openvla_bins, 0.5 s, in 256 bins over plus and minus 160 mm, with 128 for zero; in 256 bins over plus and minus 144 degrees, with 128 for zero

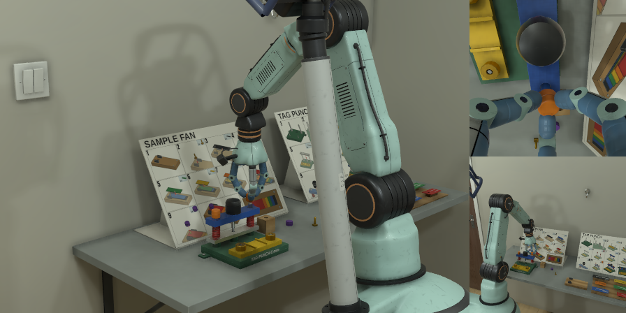R 40 96 1834, 2 94 35, -14 -34 93, 16, tips 0 -15 145, 14 8 145, -14 8 145. Base. Camera 685, 0 -97 -25

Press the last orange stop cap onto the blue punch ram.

129 132 129 128 128 128 0 128 132 125 122 124 123 133 126 123 128 128 128
